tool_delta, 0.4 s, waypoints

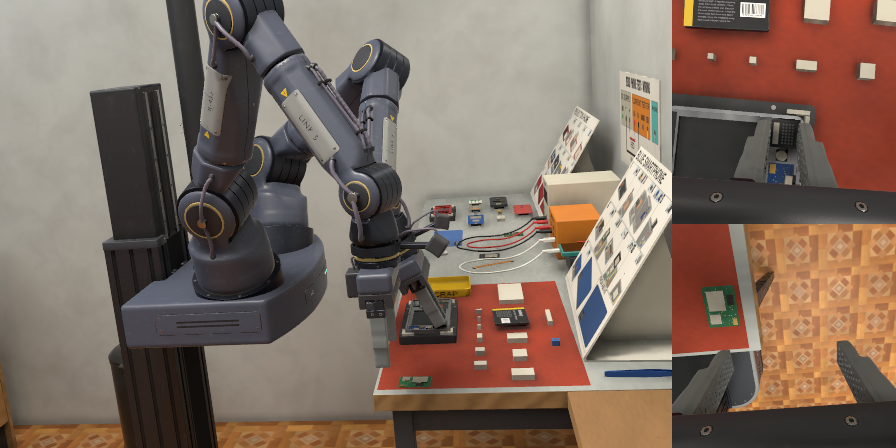R 30 415 1052, 1 100 0, -16 0 -99, 87. L 130 466 1290, 41 91 -7, -16 0 -99, 22. Base. Camera 1286, -2 22 98, 100 10 0

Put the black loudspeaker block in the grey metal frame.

R500499500 L499500501500500500498 B500500500
